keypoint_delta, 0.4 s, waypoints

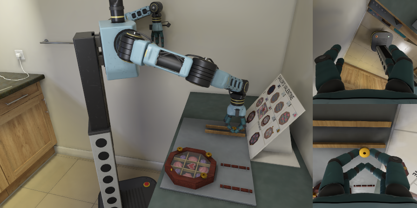R 356 605 910, -1 100 -9, 97 -2 -25, 19, tips 18 -18 130, 19 17 130, -19 7 127, -19 -7 127. L -5 287 1475, 0 100 0, 25 0 -97, 106, tips 19 61 131, 19 -61 131, -19 -61 131, -19 61 131. Base. Camera 662, -2 44 90, 100 4 0

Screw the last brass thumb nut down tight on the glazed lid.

R376473392513500497485501507t500508498i500489496m500498499r500501499 L499499498502501497500501506t500500500i500500500m500500500r500500500 B500500500
